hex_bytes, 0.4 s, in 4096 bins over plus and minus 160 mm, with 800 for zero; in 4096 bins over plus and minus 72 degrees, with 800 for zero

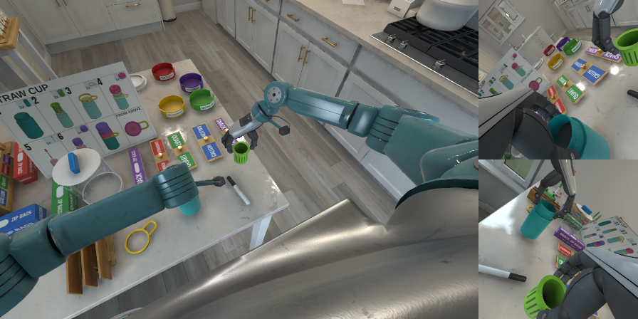R 7 559 437, 0 100 1, -99 0 -12, 56, tips 15 11 125, 21 82 126, 4 82 125. L -158 542 279, -3 100 -2, 47 0 -88, 54, tips 16 -12 124, 20 -81 125, 4 -82 125. Base. Camera 1568, 0 82 57, 100 0 0

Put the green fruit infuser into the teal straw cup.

80080080080080080075380080080080080080080080080083880A8EC80180D7FD9897F1802801800800800800800800800800800
